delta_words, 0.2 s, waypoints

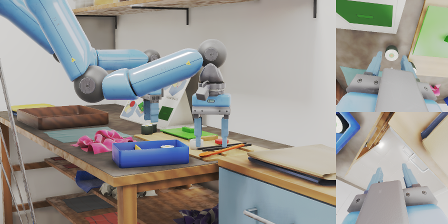R 109 257 1376, 0 100 0, 99 0 -16, 56. L -66 289 2048, 0 100 0, 41 0 -91, 55. Base. Camera 344, 0 13 99, 100 1 0

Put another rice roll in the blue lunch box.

R right 0 tipaway 0 L down 26 tipaway 0 close 6
